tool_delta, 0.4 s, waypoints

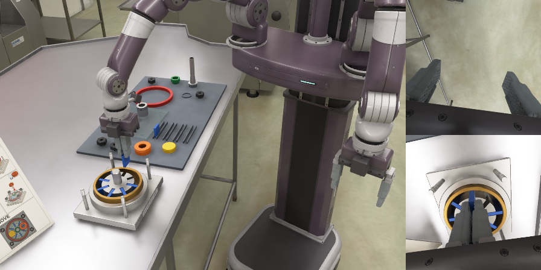R -249 684 930, 0 100 0, 96 0 -28, 7. L 333 637 690, 0 100 0, 80 0 -60, 94. Base. Camera 1630, -2 56 83, 100 3 0

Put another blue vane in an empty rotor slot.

R488494517500500500493 L499500501500500500500
